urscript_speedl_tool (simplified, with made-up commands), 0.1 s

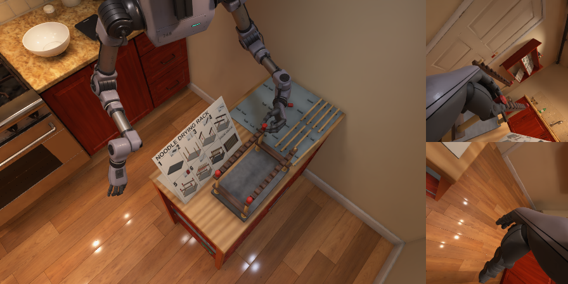R -445 1158 480, -60 79 13, 36 41 -84, 96, tips 15 -12 123, 26 105 124, 5 106 125, -16 106 122, -40 102 103. L 234 974 656, -82 6 -57, -57 -2 82, 15, tips 16 -31 125, 22 -61 125, 5 -61 125, -12 -43 55, -28 -40 51. Base. Camera 1204, 0 86 51, 100 0 0

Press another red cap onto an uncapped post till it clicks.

right: speedl(in_tool([0.000, 0.000, 0.000, 0.00, 0.00, 0.00]), a=5)
right: rq_move(0)
right: set_thumb([0.000, 0.000, 0.000])
right: set_index([0.000, 0.000, 0.000])
right: set_middle([0.000, 0.000, 0.000])
right: set_ring([0.000, 0.000, 0.000])
right: set_little([0.000, 0.000, 0.000])
left: speedl(in_tool([0.000, 0.000, 0.000, 0.00, 0.00, 0.00]), a=5)
left: rq_move(255)
left: set_thumb([0.000, 0.076, 0.048])
left: set_index([0.000, -0.043, 0.020])
left: set_middle([0.000, -0.023, 0.022])
left: set_ring([0.000, 0.000, 0.000])
left: set_little([0.000, 0.000, 0.000])
set_base([0.000, 0.000, 0.00])
